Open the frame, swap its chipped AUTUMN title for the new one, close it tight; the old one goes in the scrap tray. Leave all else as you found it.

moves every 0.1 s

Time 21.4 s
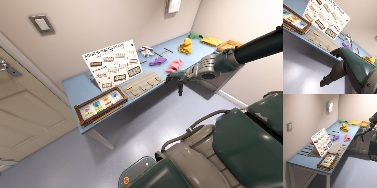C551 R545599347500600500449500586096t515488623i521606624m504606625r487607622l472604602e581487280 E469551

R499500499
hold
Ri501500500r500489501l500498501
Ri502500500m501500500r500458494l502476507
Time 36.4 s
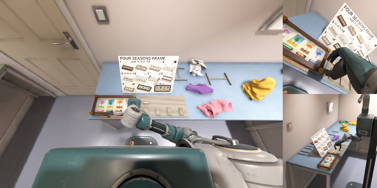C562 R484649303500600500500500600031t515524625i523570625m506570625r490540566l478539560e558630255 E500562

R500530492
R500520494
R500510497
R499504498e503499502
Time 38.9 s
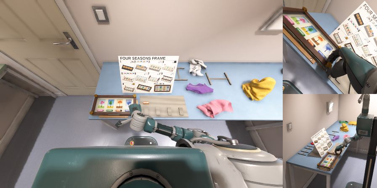C562 R485665301500600500469500595017t516532624i523563624m506565625r490540564l479539557e572626256 E500562

R498499499500452499500t500516495i499494499m500491497r500500497l501501497
R498499499500449500500t500518493i499493498m500490496
R498499499500448500500t500521492m500489495r500500497l500500498
R498499499500449500500t501523492i499494498r500500497l500500498e516454555
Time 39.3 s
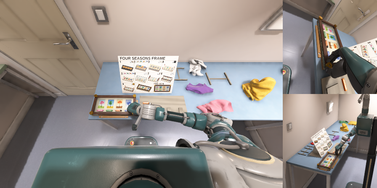C562 R485665301501600501413501549015t516532624i523561624m506564625r490540561l479540554e586611273 E500562

R498499499499450500500t501523491i499494498m500488495l500500498
R498500500499452500500m500488496r500501497l500501498
R498500500499454501500e485466543
R498500500500454500500
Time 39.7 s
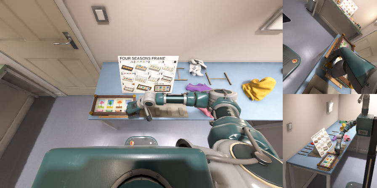C562 R485665301501600500402501480015t517532624i523561624m506564625r490541557l479541552e584593295 E500562

R497500499500453500500t499523491r500501499l500501499
R497500499500452500500
R496500499499450499500
R496501499499448499500t498524491r499502499
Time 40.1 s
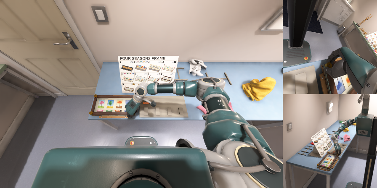C562 R485665301500600501439501421015t517532624i523561624m506563625r490541556l478542551e571589306 E500562

R496501498500447499500
R495500497500447499500
R495501497500448499500e451493515
R495501497500448499500t496524491m499490496e452491512
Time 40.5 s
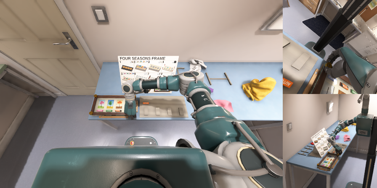C562 R485665301500600500512500401015t518532624i523561624m506563625r490543556l478542551e551587313 E500562

R496500497500447499500e455491508
R496501496500453499500e462492505
R496501495500465499500
R496500495500478500500
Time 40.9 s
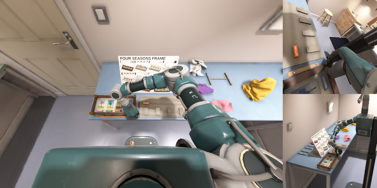C562 R485664302500600500571500429015t518532624i523562624m505564625r490543556l478542551e537583316 E500562

R497501495500490500500
Rt494523491i499493498m500489495
hold
hold
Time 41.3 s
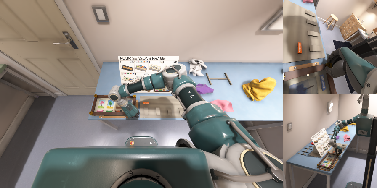C562 R485664302500600501576501435015t516533624i523561624m505564625r490543556l478542551e536582316 E500562

R498501496t497513496i500497499m500493498
R498501497500501500500t501501500i499500500m500499500
R498501498500504500500t501499500i500501500m500501500
R498501498500508500500t501499500i500502500m500501500
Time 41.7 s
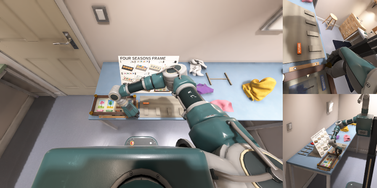C562 R485664302500600500575500433018t517531624i523562624m505565625r490543556l478542551e536582316 E500562

R499501498500517500500t500499500i500502500m500502500
R499500499500528500500t500498500i500502500m500503500
R501500499500540500500t500497500i499503500m500502500e530508495
R501501499500549500500
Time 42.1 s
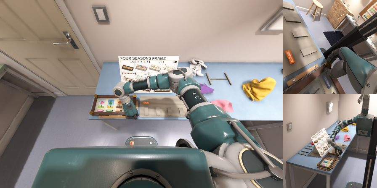C562 R485665302500600500542500409023t517528624i523566624m505568625r490543556l478542551e545585315 E500562

R501500499500552501500t501498499i500501500e544508490
R501500498500552501500i500498500
R501500498500552501500
R500500498500552501500t499498500i500500501m500501500r500498504l501498502e547505481
